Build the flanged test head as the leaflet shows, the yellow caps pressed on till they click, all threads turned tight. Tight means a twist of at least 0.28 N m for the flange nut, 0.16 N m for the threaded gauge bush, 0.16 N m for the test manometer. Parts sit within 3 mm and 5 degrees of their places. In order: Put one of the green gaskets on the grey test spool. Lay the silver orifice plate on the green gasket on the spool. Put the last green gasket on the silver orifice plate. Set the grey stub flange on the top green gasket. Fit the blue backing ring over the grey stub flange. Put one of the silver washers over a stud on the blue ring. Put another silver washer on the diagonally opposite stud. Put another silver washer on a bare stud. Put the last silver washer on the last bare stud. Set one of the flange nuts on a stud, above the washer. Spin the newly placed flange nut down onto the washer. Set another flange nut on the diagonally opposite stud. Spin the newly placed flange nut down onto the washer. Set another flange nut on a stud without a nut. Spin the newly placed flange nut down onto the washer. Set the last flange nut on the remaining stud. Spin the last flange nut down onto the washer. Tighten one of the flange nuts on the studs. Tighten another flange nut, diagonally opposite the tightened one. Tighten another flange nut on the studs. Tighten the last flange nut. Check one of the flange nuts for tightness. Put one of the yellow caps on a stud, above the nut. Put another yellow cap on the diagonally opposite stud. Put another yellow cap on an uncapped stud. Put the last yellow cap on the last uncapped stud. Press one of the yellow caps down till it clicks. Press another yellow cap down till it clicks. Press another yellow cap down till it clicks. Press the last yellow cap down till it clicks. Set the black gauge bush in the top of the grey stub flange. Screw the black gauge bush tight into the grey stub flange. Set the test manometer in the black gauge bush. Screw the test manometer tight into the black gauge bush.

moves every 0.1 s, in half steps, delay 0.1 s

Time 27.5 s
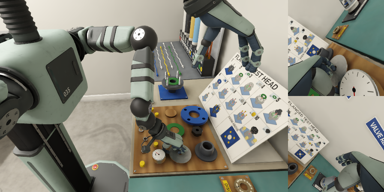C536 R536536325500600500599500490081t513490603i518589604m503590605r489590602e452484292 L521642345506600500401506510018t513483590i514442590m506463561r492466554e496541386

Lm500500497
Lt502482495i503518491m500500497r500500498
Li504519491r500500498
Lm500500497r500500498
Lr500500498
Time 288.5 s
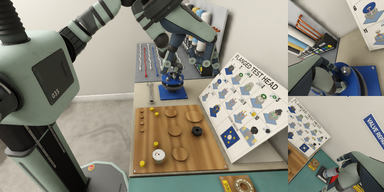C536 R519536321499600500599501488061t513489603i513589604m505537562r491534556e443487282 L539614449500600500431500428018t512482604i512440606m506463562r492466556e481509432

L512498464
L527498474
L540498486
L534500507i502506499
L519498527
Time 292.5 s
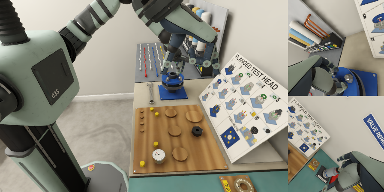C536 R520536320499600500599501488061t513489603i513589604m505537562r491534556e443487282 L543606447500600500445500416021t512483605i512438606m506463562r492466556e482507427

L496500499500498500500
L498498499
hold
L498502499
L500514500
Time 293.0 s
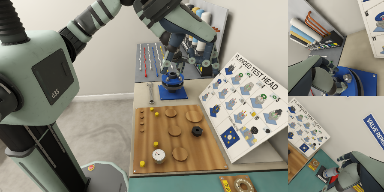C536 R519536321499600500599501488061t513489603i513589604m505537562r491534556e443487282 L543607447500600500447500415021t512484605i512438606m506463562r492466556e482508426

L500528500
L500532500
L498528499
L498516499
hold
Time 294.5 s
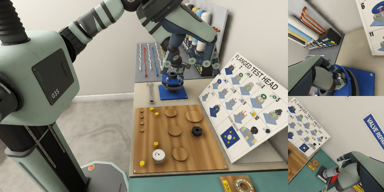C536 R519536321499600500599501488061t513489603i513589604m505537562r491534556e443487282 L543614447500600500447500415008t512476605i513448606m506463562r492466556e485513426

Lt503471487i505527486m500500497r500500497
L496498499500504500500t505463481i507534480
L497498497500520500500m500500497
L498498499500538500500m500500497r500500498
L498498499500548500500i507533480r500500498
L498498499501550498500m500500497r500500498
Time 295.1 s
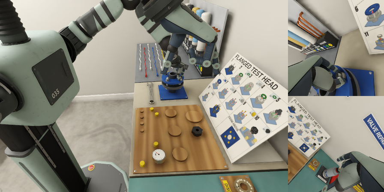C536 R519536321499600500599501488061t513489603i513589604m505537562r491534556e443487282 L543614447500600500432500427005t513474604i513449605m506463558r492466552e483511430

L498498499501550498500
L498498499500550500500m500500498r500500498
L498498499500552500500m500500498r500500498
L498498499500552500500
L497498497500550500500t501465481m500500498r500499498
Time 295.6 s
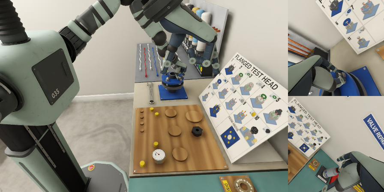C536 R519536321499600500599501488061t513489603i513589604m505537562r491534556e443487282 L543615447500600500406500465005t516474604i513449605m506463555r492466549e478509440

L497498497500546500500
L497498497498530499500
L497496497498512499500
Lt498466482m500499499r499499499
hold
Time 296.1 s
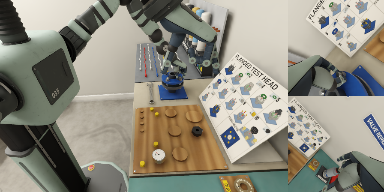C536 R519536321499600500599501488061t513489603i513589604m505537562r491534556e443487282 L543615448501600500400501491005t518473604i513449605m506463553r492465548e476509445

L497498497500502500500
L497498497500514500500
L497496497500526500500
L497498497500534500500t497466482i507534479
L497498497500532500500
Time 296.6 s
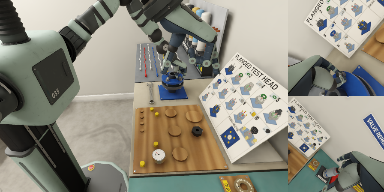C536 R519536321499600500599501488061t513489603i513589604m505537562r491534556e443487282 L543615448500600500400500504005t518473604i513449605m506462552r491464547e475511447

L496496499500520500500
hold
hold
Lt495466482
L497498497500498500500t496474489i505528486
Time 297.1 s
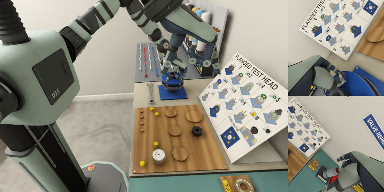C536 R519536321499600500599501488061t513489603i513589604m505537562r491534556e443487282 L543615448500600500401501516005t517473604i513449605m506462552r491464547e475511448

L497498497500486500500t498490497i502510497
L496496499500474500500t501500500i500499500
L496498499500480500500t501501500
L497498497502486501500
L499498497502454501500t501501500i500500499
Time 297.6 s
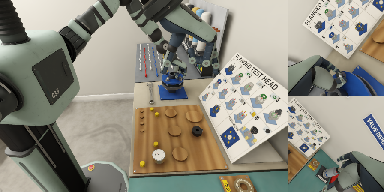C536 R519536321499600500599501488061t513489603i513589604m505537562r491534556e443487282 L543615447500600500400500502009t517475604i513446606m506462552r491464547e475510446

L499498497500414500500t500503500i500498500
L497498497500396500500t499507500i500494500m500501503r500501502
L499498497502392501500t497510500i500489500m500501505r500501504
L500498500502390501500t497508500i500489500r500500505
L498498499500396500500t497504500i500495500m499500505r501501505
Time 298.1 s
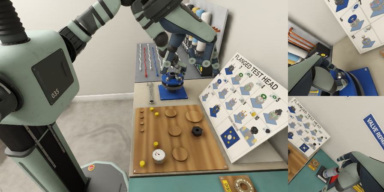C536 R519536320499600500599501488061t513489603i513589604m505537562r491534556e443487282 L543614447500600500429500430019t516483605i513439605m506463556r491465549e484512428

L496498499501434498500t498500500m499500505r501501504
L496498499501476498500i500502500r500501503
L496498500500496500500m500500503r500501502
hold
Lr500500501
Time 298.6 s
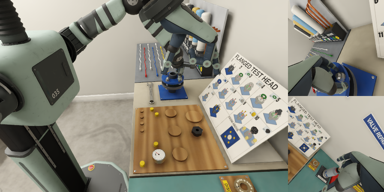C536 R519536321499600500599501488061t513489603i513589604m505537562r491534556e443487282 L543614447500600500462500407022t513485605i513436605m505463561r492466555e487515423

Lt500498500i500502500
Lt500495500i500505500
hold
L498498499t500495500i500505500
Lt500495500i500505500
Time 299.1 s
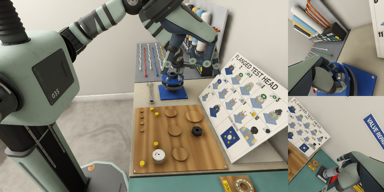C536 R519536321499600500599501488061t513489603i513589604m505537562r491534556e443487282 L543614447500600500462500408016t513481605i513440605m505463562r492466555e487515423

Lt499495500i499505500
Lt499495500i500505500
Lt499496500i500506500
Li501506500
Lt501493498i501507498
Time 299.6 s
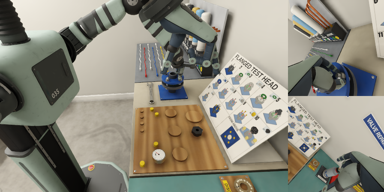C536 R519536321499600500599501488061t513489603i513589604m505537562r491534556e443487282 L543614447500600500462500408008t513475605i513446606m505463562r491466555e487515423

Lt502479492i503520492m500500498r500500498
Lt504467484i506531483m500500497
L498498499500502500500t505464481i508534480r500500497
L498498499500516500500m500500497
L497498501500534500500r500500498
L497498501500544500500t504465481m500500497r500500498
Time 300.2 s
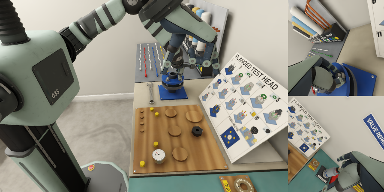C536 R519536320499600500599501488061t513489603i513589604m505537562r491534556e443487282 L543614447500600500455500411005t514473604i513448605m505463559r492466552e486514425

L498498499500546500500r500500498
L500500500501548498500
L501498498499544497500t499466481i508534479m500500498r500500498
L501498498498528499500
Lt495466482m500500498r500499498
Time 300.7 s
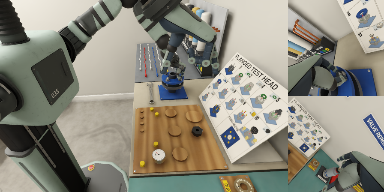C536 R519536321500600500599501488061t513489603i513589604m505537562r491534556e443487282 L543615447500600500423500436004t520472604i513448605m505463556r492466550e482510432

hold
Li507534479m500500498r500499498
hold
L500498496500498500500t498474488i505527486
L500498496500484500500t498490497i502510497m500500501r500500501
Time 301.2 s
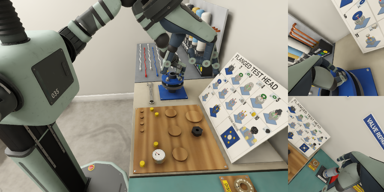C536 R519536321499600500599501488061t513489603i513589604m505537562r491534556e443487282 L543615447500600500422500437004t520472604i513449605m505463553r491465547e482510432

L501498496500474500500t500501500i500499500
L501498496500480500500
L500498496500490500500t501500500i500499500
Lt501500500
Lt500502500i500498500
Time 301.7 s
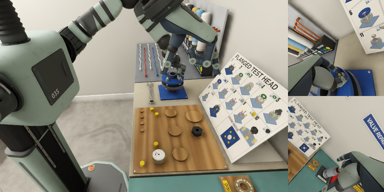C536 R520536320499600500599501488061t513489603i513589604m505537562r491534556e443487282 L543614447500600500431500427008t520475604i513446606m505463554r491465548e483511429

Lt498507500i500494500m500500502r500501502
Lt495509500i500489499r500501504
Lt494508500m500502504r500501505
Lt495505500i500496500m500500505r500501505
L498486499t497502500m500500505
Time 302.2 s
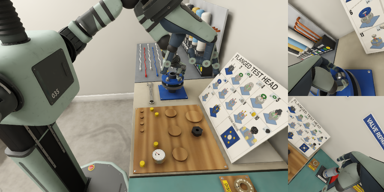C536 R519536321499600500599501488061t513489603i513589604m505537562r491534556e443487282 L543614447500600500431500427021t516483605i513436605m505464557r492466552e483511429

L497470501t498500500i500502501m500499504r500500502e487486510
L485456511500498500500e478472517
L471452525500496500500i500501500
L455462542501494498500t499500500
L441482556500492500500
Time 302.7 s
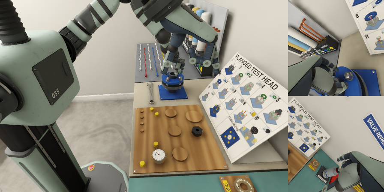C536 R519536321499600500599501488061t513489603i513589604m505537562r491534556e443487282 L539606451500600500433500426021t513484605i513437606m505463562r492466555e476503434

L438498557500490500500
L442506552500492500500
L457510539500494500500
L473512524500496500500
L487508510
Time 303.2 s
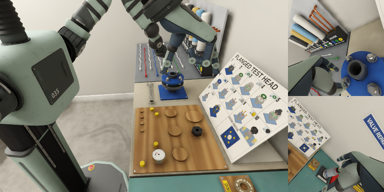C536 R519536321499600500599501488061t513489603i513589604m505537562r491534556e443487282 L526606464500600500438500422021t513484605i513438605m505463562r492466555e470501443

L495502502500498500500
hold
hold
L497514497500498500500
L498530495500494500500
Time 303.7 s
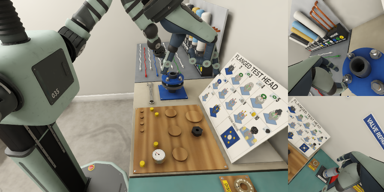C536 R519536321499600500599501488061t513489603i513589604m505537562r491534556e443487282 L525608464500600500439500420021t513484605i513438605m505463562r492466555e471502443

L497534497
L499526497
L496514499
hold
L496498499
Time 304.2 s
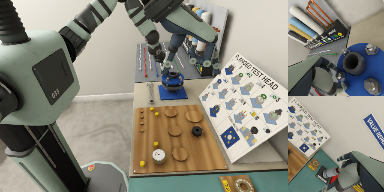C536 R520536321499600500599501488061t513489603i513589604m505537562r491534556e443487282 L525615464500600500441500419021t513484605i513438605m505463562r492466555e475506443

Lt500498500i500502500
Lt500495500i500505500
Li500505500
Lt500495500i500505500
Lt500495500i500506500
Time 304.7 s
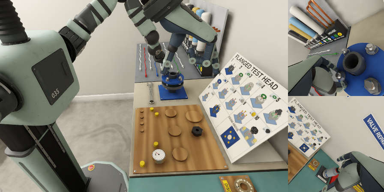C536 R519536321499600500599501488061t513489603i513589604m505537562r491534556e443487282 L525614464500600500441500419014t513479605i513442606m505463562r492466555e475506443

Li500506500
Lt500496500i500506500
Lt500496500i500501500
Lt500495500
Lt500494498i501510497
Lt502481493i504524491m500500498r500500498
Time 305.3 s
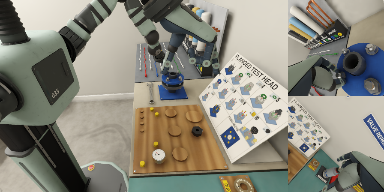C536 R519536321499600500599501488061t513489603i513589604m505537562r491534556e443487282 L525614464500600500441500419006t513473604i513447606m506463562r492466555e475506443

Lt504470485i507535482m500500497
L498498499500504500500t504466482i508536479r500500497
L497498497500518500500i507536479m500500497
L497498497500536500500t504466481r500500498
L496498499500546500500m500500497r500500498
L498498499500548500500t503467482r500500498
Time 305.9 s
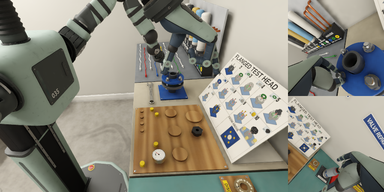C536 R519536321499600500599501488061t513489603i513589604m505537562r491534556e443487282 L525614464500600500428500431004t515472604i513448606m506463558r492466552e471505447

L499498497500546500500
L499498497501546498500t500468482i508536478m500500498r500499498
L500498496500546500500
L500498496498548499500
L500498496498548499500t497468483m500500498r500499498
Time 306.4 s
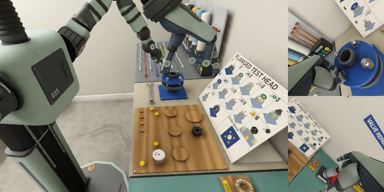C536 R519536321499600500599501488061t513489603i513589604m505537562r491534556e443487282 L525615465500600501406500467004t519472604i513448606m506463555r492465549e464506456

L500498496500544500500
L500498494500528500500
Lt495468483i508536478r500499499
hold
hold
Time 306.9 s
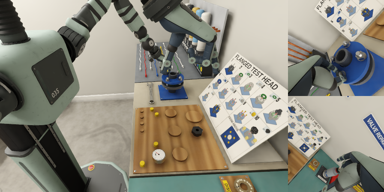C536 R519536321499600500599501488061t513489603i513589604m505537562r491534556e443487282 L525615465501600501400501491004t519472604i513448606m506463553r491464547e462507459

hold
Lt494468482m500499499
L498498495499506502500
L498498495499518502500
L498498495500526500500
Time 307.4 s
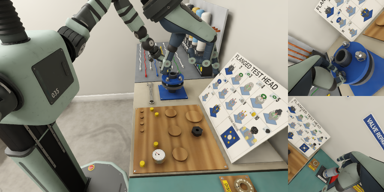C536 R519536321499600500599501488061t513489603i513589604m505537562r491534556e443487282 L525615465500600500400500494005t516472604i513448606m506462553r491464547e462507460

L498496495500520500500
Li507537477
hold
hold
L498498499500484500500t499476489i505528486
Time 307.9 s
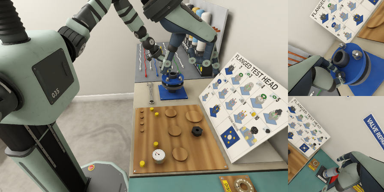C536 R519536321499600500599501488061t513489603i513589604m505537562r491534556e443487282 L525615464500600500400500505005t513473604i513448606m506462552r491464547e461508461

L498498499500472500500t499493498i501509498
L496496499500480500500t501500500i499499500
L496498499500486500500t501500500
L498498499500464500500t501500500i500499500
L498498499499436502500t501500500e524492467
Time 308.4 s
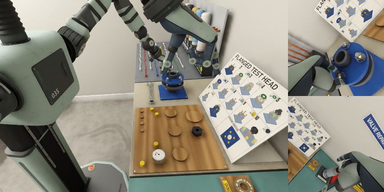C536 R519536321499600500599501488061t513489603i513589604m505537562r491534556e443487282 L525615464501600500401501487009t513475604i513446606m506462552r491464547e463506458

L497500497499422502500t501503499i500497499
L497500497502418501500t501506499i500493499m500500502r500501503
L498500499502418501500t501510500i500490499m500502506r500501504
L498498499500424500500t500508500i500490499m500502506r500501504
L498498499500450500500t499504501m499500505r500501505
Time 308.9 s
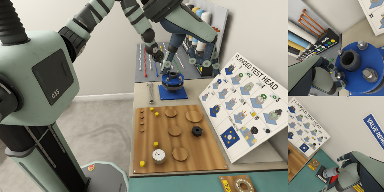C536 R519536320499600500599501488061t513489603i513589604m505537562r491534556e443487282 L525615464500600500433500426019t513482604i513438605m506463556r492465550e474506443

Li500499500m499500505r500501504
Li500502501r500501504
L496496500501500498500i500503501
hold
L498498499
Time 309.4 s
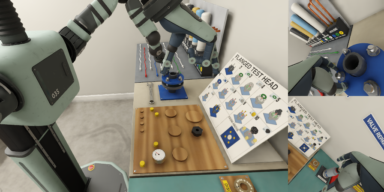C536 R519536321500600500599501488061t513489603i513589604m505537562r491534556e443487282 L525614464501600500445500416022t513485605i513436605m505464562r492466555e475507442

L498498499500498500500
L498498499500494500500
L498498499500488500500
L498498499500484500500
L498498499500486500500
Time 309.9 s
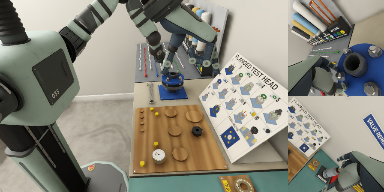C536 R519536321499600500599501488061t513489603i513589604m505537562r491534556e443487282 L525614464500600500451500413022t513485605i513436606m505464562r492466555e477507440

L498498499500492500500
hold
hold
Lt500498500i500502500
Lt500495500i500506500
Lt500495500
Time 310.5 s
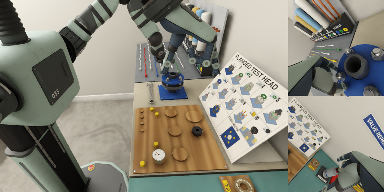C536 R519536321499600500599501488061t513489603i513589604m505537562r491534556e443487282 L525614464500600500455500411021t513484605i513437606m505464562r492466555e477508440

Lt500495500i500506500
Lt500495500i500506500
Lt500495500i500506500
Lt500495500i500506500
Lt500495500i500506500
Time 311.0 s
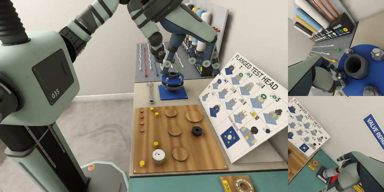C536 R519536321499600500599501488061t513489603i513589604m505537562r491534556e443487282 L525614464500600500455500411009t513477605i513445606m505464562r492466555e477508440

Lt500495500i500502500
Lt501487496i502515495m500500499r500500499
Lt503474489i505527487m500500497r500500497
L498500499t505465480i508536478
L498500499500502500500
L498498499500518500500t505464481i508535479m500500497r500500498
L496498499500538500500r500500498
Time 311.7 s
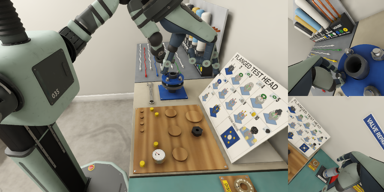C536 R519536321499600500599501488061t513489603i513589604m505537562r491534556e443487282 L525615464500600500453500411005t513473604i513449605m505463559r492466552e476507440

L498498499500546500500t504464481r500500498
L498498499500546500500t502464481m500500497r500500498
L499498497500548500500
L499498497500546500500t498465481r500499498
L500498496499528497500m500500498r500499498
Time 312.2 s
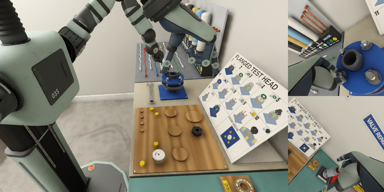C536 R519536321499600500599501488061t513489603i513589604m505537562r491534556e443487282 L525615465500600501422500438004t520472604i513449605m505463555r492466549e469505449

hold
L500498494500502500500t494466481i508536478m500499498r500499499
hold
L500498494500504500500t493466482r500499499
L500498494498518499500
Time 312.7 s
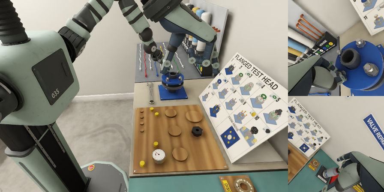C536 R519536321499600500599501488061t513489603i513589604m505537562r491534556e443487282 L525615465500600501417501444004t521472604i513449605m505462553r492464547e468505450

L502498494498528499500t492466481
L500498494498522499500
L500498494
Lt490466481i507537477
hold
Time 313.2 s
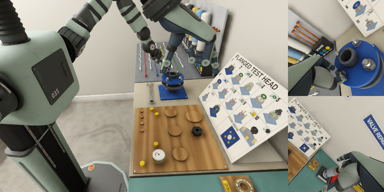C536 R519536321499600500599501488061t513489603i513589604m505537562r491534556e443487282 L525615465501600500410501456004t521472604i513448606m505462553r492464547e466505454

L500498494499500502500t494472487i506530485
L500498494500486500500t496491497i502511496
L500498494500474500500t501500500i500499500
L500498494500480500500t500501500
Li500499500
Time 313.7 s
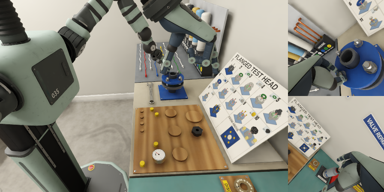C536 R519536321499600500599501488061t513489603i513589604m505537562r491534556e443487282 L525615465500600501416501446007t520474605i513446606m505462553r492464547e468505450

Lt500501500
Lt500503500i500498500
Lt498507499i500495499m500501502r500501502
Lt495509500i500491499m500502504r500501504
Lt494508500i500490499m500501507r500501505
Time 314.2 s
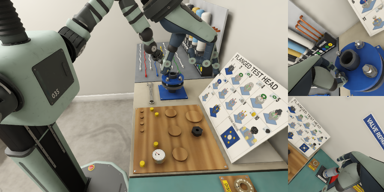C536 R519536321499600500599501488061t513489603i513589604m505537562r491534556e443487282 L525615464500600500416501445012t520478604i513443605m505463554r492464548e468505450

Lt494505500i500495500m500501506r500501505
L498498499i500499500m500500505r500501504
L498488499m500500503r500501504
L496468500
L498456499500506500500t499499500
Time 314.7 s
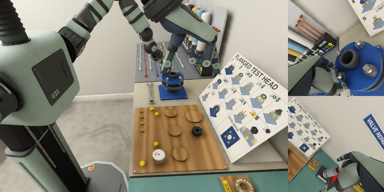C536 R519536321499600500599501488061t513489603i513589604m505537562r491534556e443487282 L525613464500600500416500445021t513484604i513436605m505464561r492466555e467503450

L501458498500520500500t500494500i501505500r500500499
L507468499500532500500t499500500i500501500r500500501
L513478501500536500500t500497500i500504500r500500499e476500527
L517484500500538500500t499503500i499499500r500500501
L520488499500538500500
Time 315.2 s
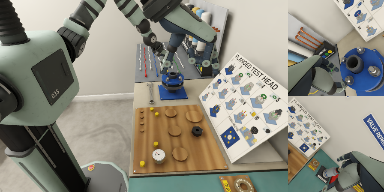C536 R519536321499600500599501488061t513489603i513589604m505537562r491534556e443487282 L528605465500600500405500469017t513482604i513439605m505464562r492466555e460500455

L522492500500540500500i500498500
L522494498500540500500
L522496500498538499500
L522498500498538499500
L522500500501540498500
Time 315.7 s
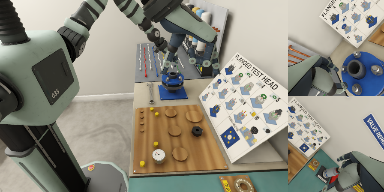C536 R519536321499600500599501488061t513489603i513589604m505537562r491534556e443487282 L534604465500600500400500502021t512484604i513437605m505464562r492466556e460505459

L522500498501540498500
L520502497500538500500
L520504499500538500500
L520506499500538500500
L518510499500536500500m500500501
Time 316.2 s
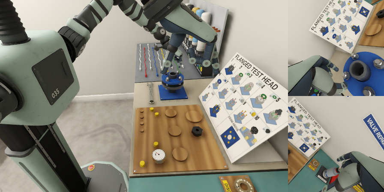C536 R519536321499600500599501488061t513489603i513589604m505537562r491534556e443487282 L540605465500600500407500537021t512484604i513437605m505464562r492466556e465513461

L513510499500530500500
L507508499501522498500
L501504498501514498500
hold
hold
